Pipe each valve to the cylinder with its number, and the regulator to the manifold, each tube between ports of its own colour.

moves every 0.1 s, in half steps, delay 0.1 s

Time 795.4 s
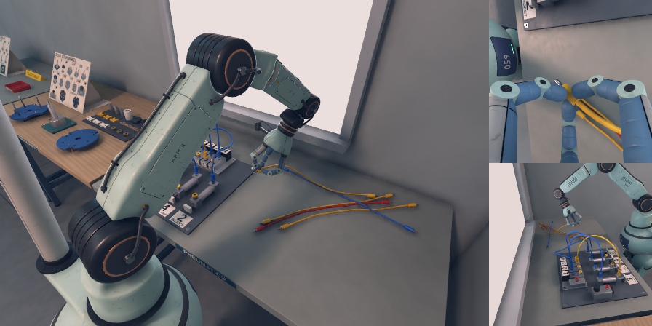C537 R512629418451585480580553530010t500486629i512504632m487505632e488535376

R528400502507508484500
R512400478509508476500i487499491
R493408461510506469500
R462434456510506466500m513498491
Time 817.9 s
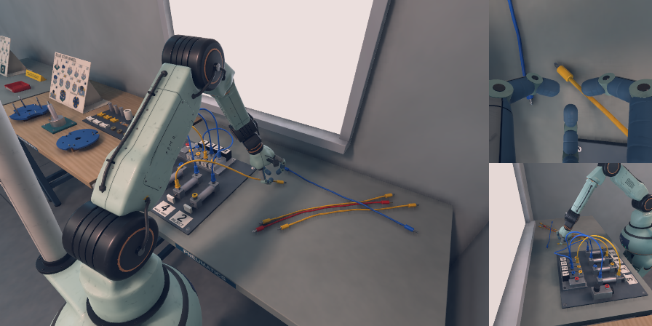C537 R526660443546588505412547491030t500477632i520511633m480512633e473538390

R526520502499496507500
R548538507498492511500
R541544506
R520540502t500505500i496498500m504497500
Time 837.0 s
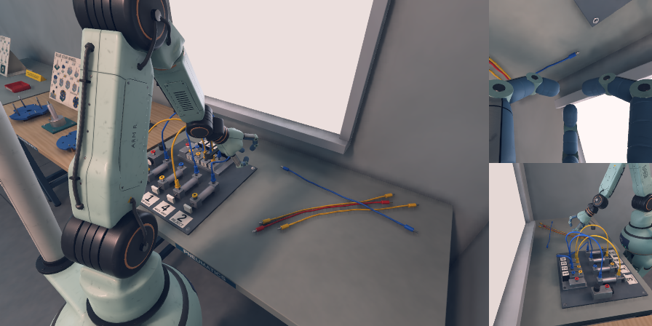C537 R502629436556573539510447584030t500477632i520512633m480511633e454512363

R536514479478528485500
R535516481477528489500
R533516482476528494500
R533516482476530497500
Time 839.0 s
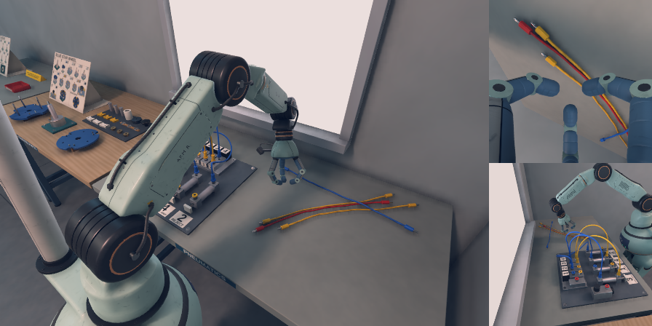C537 R533646415500587451585525546030t500477632i520512633m480511633e486546388

R521512487509516528500
R521512487511514527500
R518512487511512524500
R518510487512512522500
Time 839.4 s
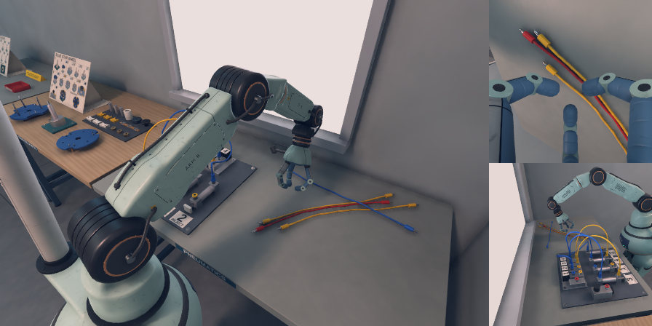C537 R537649413477588459583539539030t500477632i520512633m480511633e496552385

R517510488513512521500
R515510490513510521500
R514512488512508519500
R518512487513508518500
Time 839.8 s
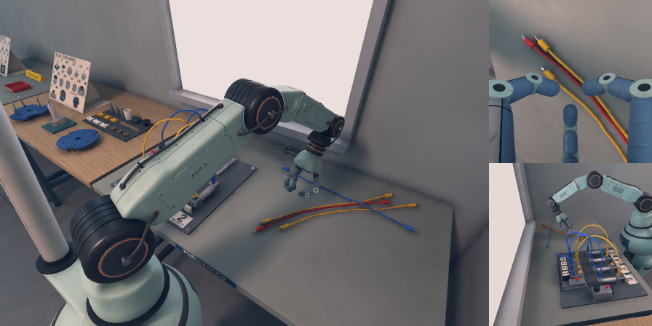C537 R540651411460587470579549536030t500477632i520512633m480511633e504558381

R525516482510508512500
R535524475506510505500
R530522479501508501500
R515512490
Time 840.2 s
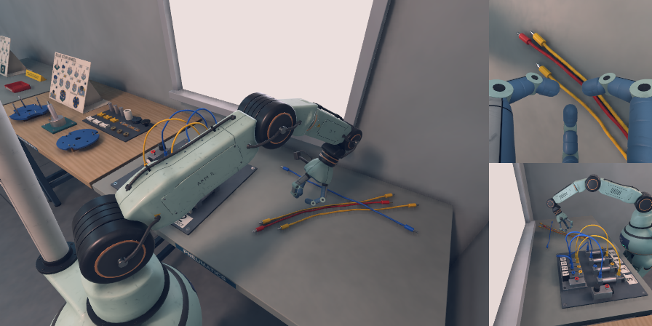C537 R546655407451585479578553534030t500477632i520512633m480511633e510565376

hold
hold
B499500500
B490500500
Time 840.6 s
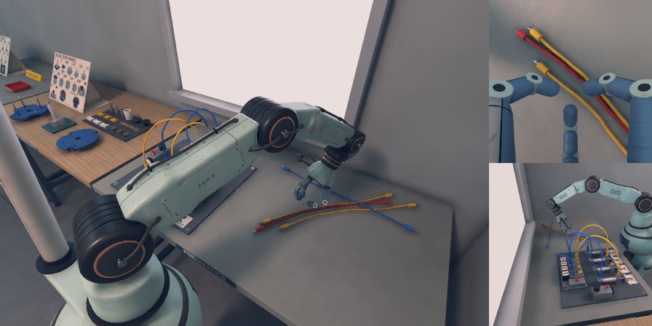C537 R547656406451585479578553534030t500477632i520512633m480511633e512567376

B475500501
B463500501
B459500501
B467500501
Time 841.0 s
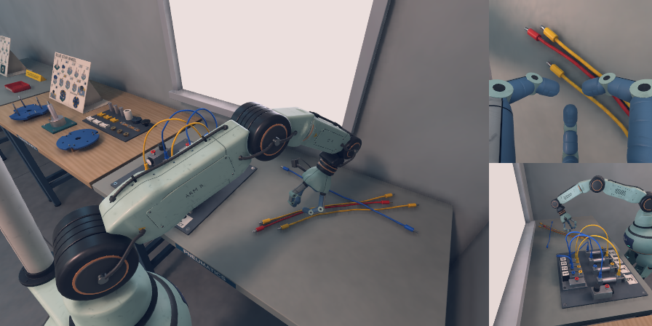C537 R540656397451585478578553534030t500477632i520512633m480511633e506567368

B484500501
hold
hold
hold
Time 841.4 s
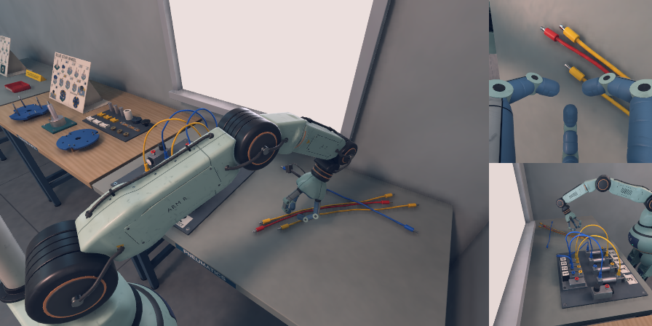C537 R536656392452585479578553534030t500477632i520512633m480511633e501566361

hold
hold
hold
hold
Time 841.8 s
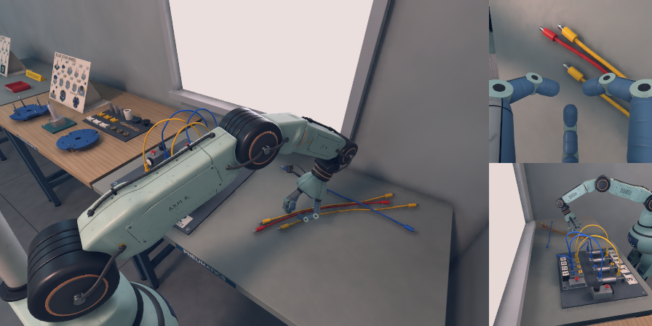C537 R536656392452585478578553534030t500477632i520512633m480511633e501567361

hold
hold
R504512504
R507524507
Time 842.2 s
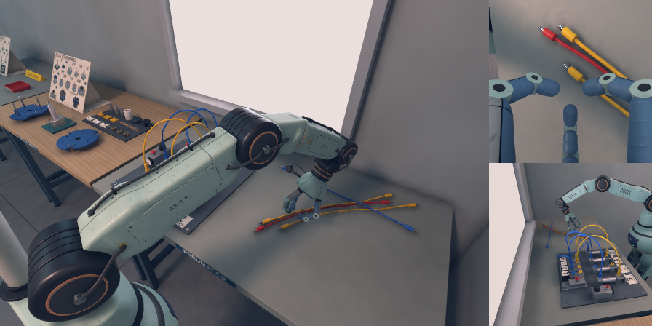C537 R536656392452585478578553534030t500477632i520512633m480511633e501567361

R503526500
R497520492
R497510492
hold
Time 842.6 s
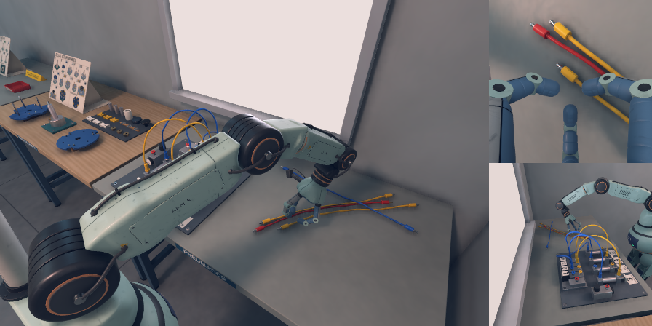C537 R537661392451585478578553534030t500477632i520512633m480511633e502570362

R500500500
hold
R496502499
R479518494
R464534488501496499500
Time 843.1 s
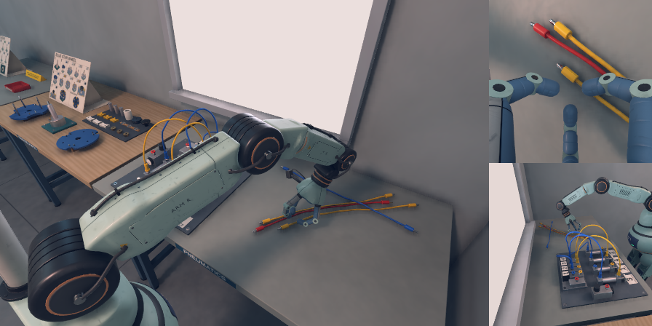C537 R536661391451585478578553534030t500477632i520512633m480511633e502570361

R470540491
R484536496t500504500i496498500m504498500
R494524500
R497516497t500504500m504498500
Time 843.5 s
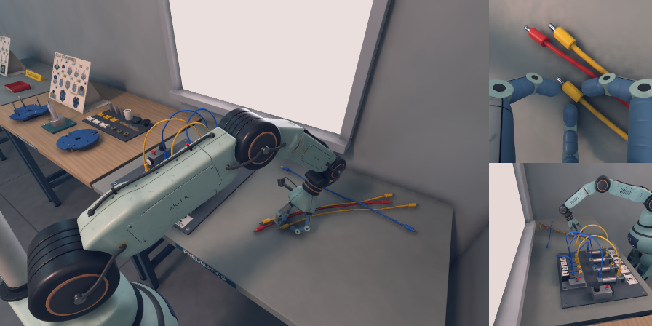C537 R531669390452585478577552536028t500478632i520511632m481511633e501568362

R496516496t500504500i496500501m504498500
R494516495m504498500
R494516495t500504500i496501501m504498500
Rt500499500m500500499
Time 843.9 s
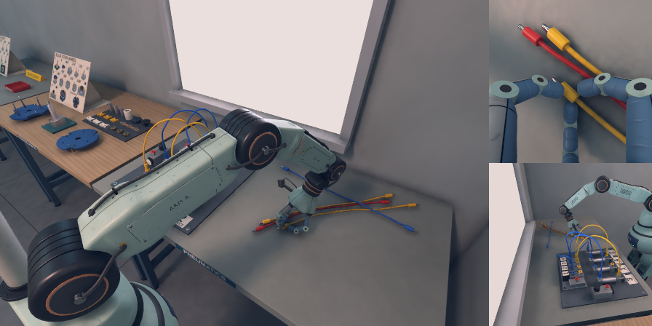C537 R531670390453586480578551536019t500483632i518507631m485508633e501568362

Ri496501501m499500499
hold
R494508495t500501500i498503500m503499499
R496500493t500503499i496502499m506498498
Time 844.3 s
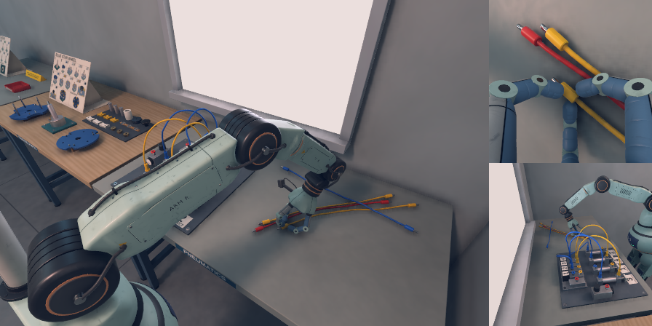C537 R531670390453586480578551536019t500482632i517505631m485508632e501568362

R496490493
R497478497t500503499i495500499m504497498
R500464500t500503502i501502502m498501502
R500456500499500501500
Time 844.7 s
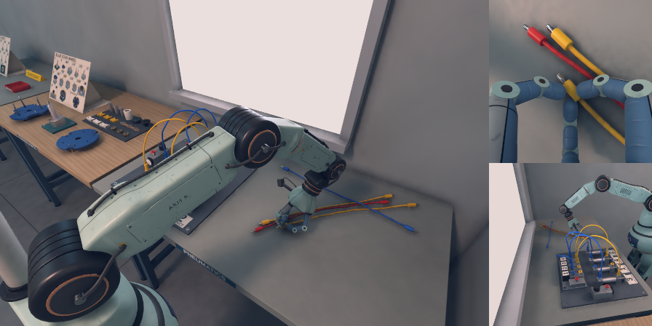C537 R530667389452585479578552536014t500485631i515508631m488506631e500566362

R500470500t500503501
Rt500505500i501501500
Rt500505500
Rt500505500
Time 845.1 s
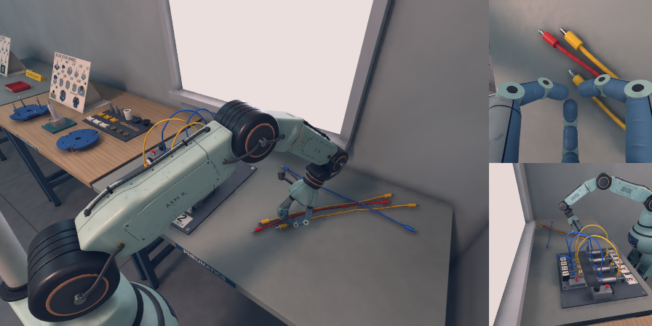C537 R530661389452585478577553536013t500490633i517509633m487507633e499562361

Rt500501499i498500499m502499499
R500512500t500503497i494497497m507496496
R500532500t500502500i496498500m505498500
R500538500t500502501i497498501m503498501
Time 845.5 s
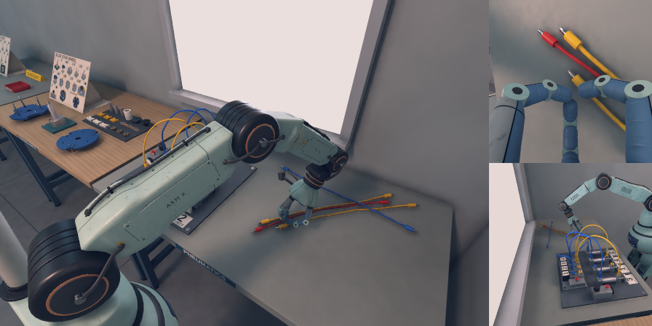C537 R530662389452585478577553536008t500494632i515509631m489506632e499563361

R500530500t500499502i498498502m500500502
R500514500t500482500i507504501m489506500
Ri508505501
R499504499i509507501m489507500
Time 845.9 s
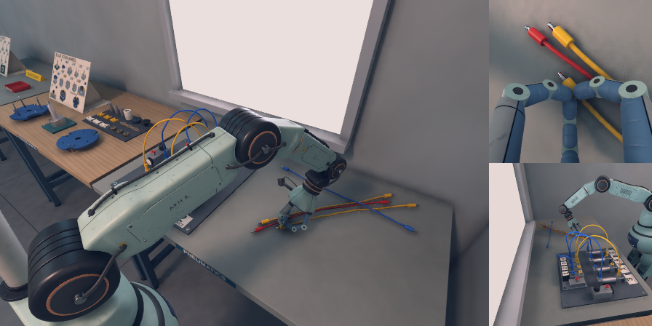C537 R530668390452585478577553536009t500490633i513506632m489506633e501567362

Ri504503500m496503500
Rm499501500
hold
R500492500
